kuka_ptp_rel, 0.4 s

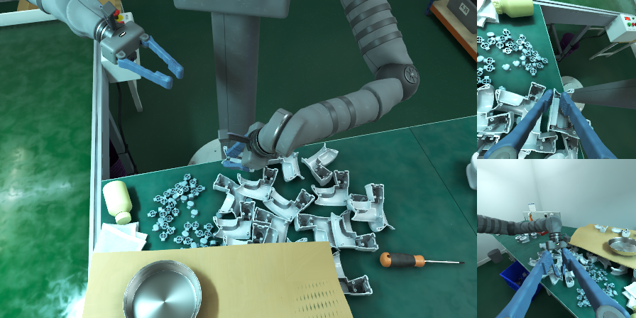R joints 88 76 -109 144 4 -4 -108, 399 -77 318, 40 89 -23, 91 -41 1, 23. L joints 49 35 -60 99 -122 100 -68, 446 59 95, -25 -49 -83, -97 7 25, 15. Camera 980 165 872, -57 -9 -82, -16 99 0

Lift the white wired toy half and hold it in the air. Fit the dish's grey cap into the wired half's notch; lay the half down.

L: PTP_REL {A1 -3.14, A2 0.33, A3 -0.63, A4 0.27, A5 -2.51, A6 -4.84, A7 -0.14}
L: GRIP(0.0)
